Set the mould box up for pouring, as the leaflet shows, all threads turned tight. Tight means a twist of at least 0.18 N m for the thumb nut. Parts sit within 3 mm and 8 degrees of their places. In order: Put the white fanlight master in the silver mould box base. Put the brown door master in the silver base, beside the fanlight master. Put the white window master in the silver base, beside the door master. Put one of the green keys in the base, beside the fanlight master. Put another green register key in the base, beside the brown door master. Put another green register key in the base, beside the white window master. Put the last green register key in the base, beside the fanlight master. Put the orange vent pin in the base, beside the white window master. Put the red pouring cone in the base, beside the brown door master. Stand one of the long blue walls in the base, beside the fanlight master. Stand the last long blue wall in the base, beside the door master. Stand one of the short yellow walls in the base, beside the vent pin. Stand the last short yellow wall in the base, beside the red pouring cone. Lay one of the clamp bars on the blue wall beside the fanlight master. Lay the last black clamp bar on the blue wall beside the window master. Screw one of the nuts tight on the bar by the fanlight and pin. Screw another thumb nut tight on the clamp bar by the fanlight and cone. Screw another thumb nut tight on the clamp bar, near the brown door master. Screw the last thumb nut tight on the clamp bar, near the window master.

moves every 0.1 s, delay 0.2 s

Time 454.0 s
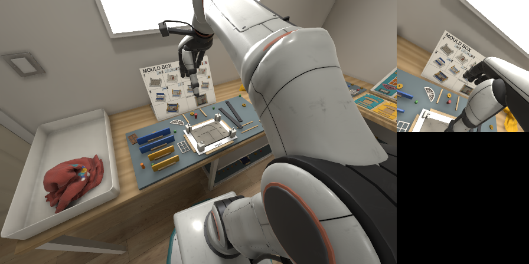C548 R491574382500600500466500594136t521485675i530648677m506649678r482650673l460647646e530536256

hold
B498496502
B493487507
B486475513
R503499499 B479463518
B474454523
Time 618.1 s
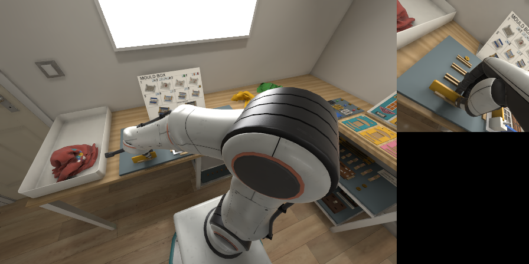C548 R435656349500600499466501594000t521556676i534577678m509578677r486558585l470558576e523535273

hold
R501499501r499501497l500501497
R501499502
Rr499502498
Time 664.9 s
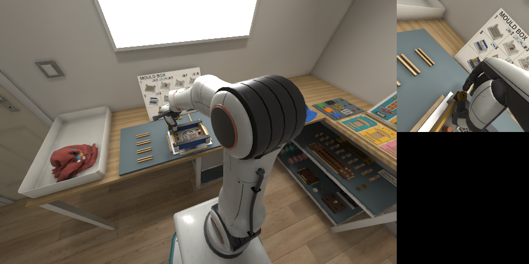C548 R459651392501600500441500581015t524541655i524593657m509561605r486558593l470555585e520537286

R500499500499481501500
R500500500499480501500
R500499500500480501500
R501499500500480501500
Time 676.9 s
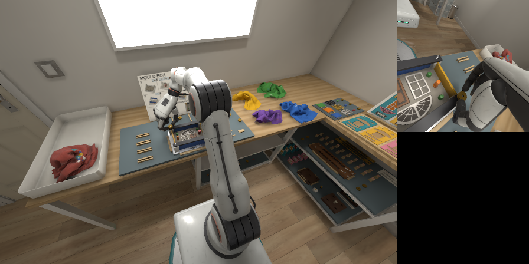C548 R458651392500600501436501423012t524543655i525590657m509562605r486557594l470555585e508558326

Rt500505500i500494500
hold
Rt500504500i501494499
Rt500500499i500497498r500500499l500500499
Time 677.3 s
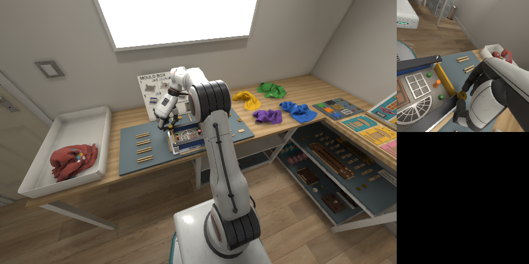C548 R458651392500600500435500424007t524545655i525587658m509561605r486557594l470555585e508559327

Rt501503498i501495497m500500497r500500496l500501497
Rt501506497i501493496m500499495l501501496
R502499499500515500500r500500496l501501496
R502499500499536500500t501507498i502492497m500500495r500500496l501501496
R503498500500548500500i501493497m500500495r500500496
R503498500501551501500r500501496l501501497
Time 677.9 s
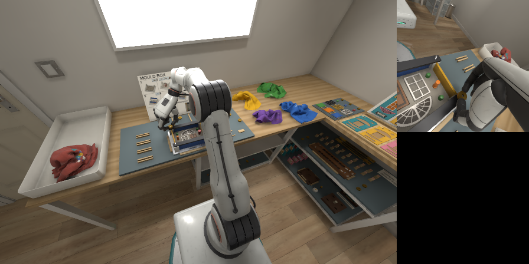C548 R458651392501600499418500442006t524546654i525586656m509561600r486557589l470557580e511555323

R503498500502550501500t501507497m500500496r500501496l500501497
R503498500502548501500m500500496r500501496l500501497
R503498499502544501500
R502498499502539501500m500501497r499501497l500501497
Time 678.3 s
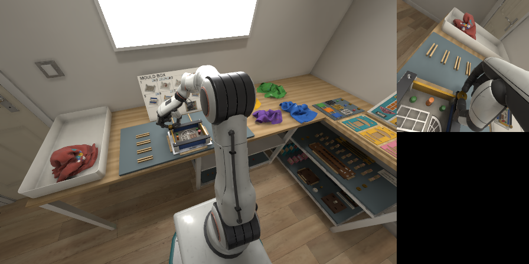C548 R459651392501600498401501513006t524546654i525586657m509561594r486558584l470558576e518543305

R502498499502530500500
R501498499502523500500
R501498499502520500500m500502498r500502498
R502498499502520500500
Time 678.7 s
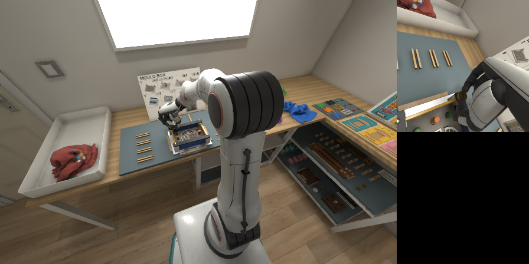C548 R459651393500600498416501554006t524546654i525586657m509562591r486559581l469559573e520538293

R502499499501520499500
R501499499501519499500
R501498499501517499500
R501499499500515500500
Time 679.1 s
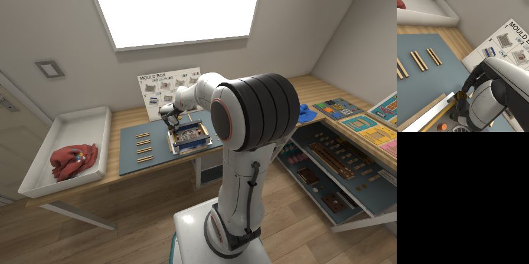C548 R460651392500600500438500578007t525546654i525586656m509564589r486560579l469559572e520537287

R501499499500514500500
R501499498501515500500
R501499499501515500500
R501499499500515500500
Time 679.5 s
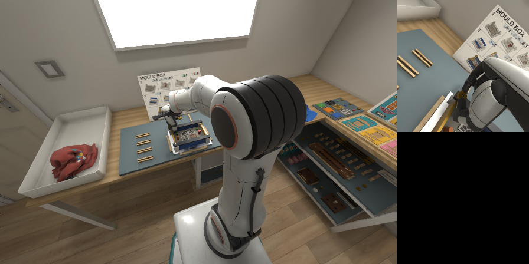C548 R459651392499600500454500589007t525546654i525586657m509564589r486560579l469559572e520536284

R501499499500515499500
R501499499500517499500
R501499499500521499500
R501499499501522499500
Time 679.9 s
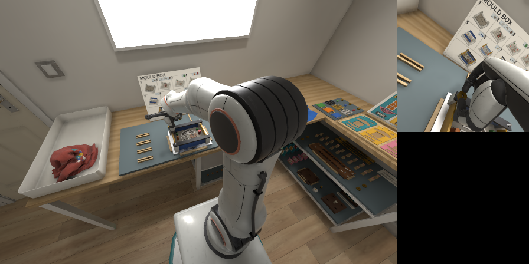C548 R459651392499600500475500597007t524546654i525586657m509564589r486560579l469559572e519536284

R501498499501522500500
R501498499500523500500
R501499499500530499500
R501499499500539499500
